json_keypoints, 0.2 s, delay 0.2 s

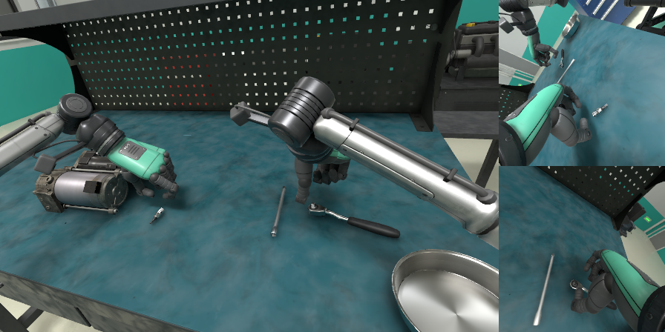R 638 74 854, 2 6 -100, 96 -27 0, 23, tips 17 20 106, 16 74 107, 6 44 74, -10 40 66, -21 39 60. L 587 378 835, 21 -2 -98, 1 100 -1, 12, tips 17 -28 107, 17 -67 108, 6 -43 74, -10 -40 66, -21 -39 60. Head 19 13. Camera 234 31 1157, 80 32 -51, 31 -95 -10
{"right": {"points": [635.2, 66.7, 974.0, 616.8, 79.5, 854.1, 658.6, 67.9, 854.3], "thumb": [16.5, 20.3, 106.2], "index": [16.4, 73.8, 107.3], "middle": [6.1, 43.7, 74.4], "ring": [-9.9, 40.2, 66.1], "little": [-21.4, 39.0, 59.6]}, "left": {"points": [561.4, 380.3, 951.8, 587.1, 394.5, 834.4, 586.8, 362.4, 834.8], "thumb": [17.4, -27.7, 106.8], "index": [17.3, -66.6, 107.7], "middle": [6.5, -43.2, 74.0], "ring": [-9.6, -40.2, 65.9], "little": [-21.4, -39.2, 59.6]}, "head": [0.332, 0.231]}

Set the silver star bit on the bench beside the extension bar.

{"right": {"points": [638.9, 73.4, 948.8, 619.3, 86.7, 829.2, 660.8, 75.2, 828.8], "thumb": [16.4, 20.7, 106.5], "index": [15.9, 73.8, 107.3], "middle": [6.1, 43.7, 74.0], "ring": [-10.0, 40.3, 65.4], "little": [-21.1, 39.0, 59.6]}, "left": {"points": [561.9, 379.1, 940.7, 587.5, 393.7, 823.2, 587.2, 361.5, 823.6], "thumb": [17.3, -27.8, 106.8], "index": [17.1, -66.5, 108.1], "middle": [6.5, -43.3, 74.2], "ring": [-9.6, -40.3, 66.0], "little": [-21.0, -39.4, 58.9]}, "head": [0.332, 0.233]}
